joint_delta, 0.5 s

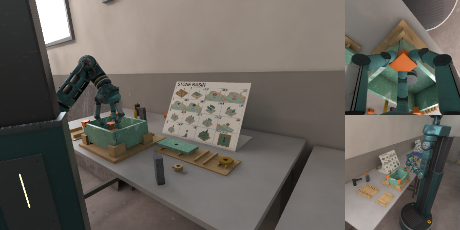R joints 77 -6 143 -36 -109 -141, 74 -247 152, 0 0 -100, 73 68 0, 25, tips 0 -20 151, 19 11 151, -18 10 152. Torso joints 726. Base. Camera -738 -221 383, 91 -32 -26, -35 -94 -7

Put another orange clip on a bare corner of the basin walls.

R484501489481505500485t500528484i465482474m537480471 B500500500
